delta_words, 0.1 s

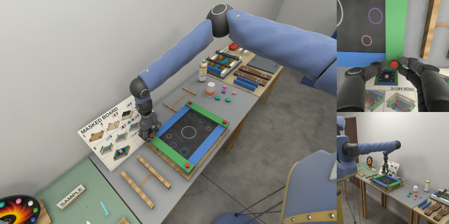R -149 781 528, 0 100 0, -70 0 -71, 29, tips 0 -26 176, 15 25 178, -15 25 177. Base. Camera 1773, -5 74 67, 100 7 0

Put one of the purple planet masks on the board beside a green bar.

R right 1 up 3 open 1t500499500i500501500m500500500 B500500500
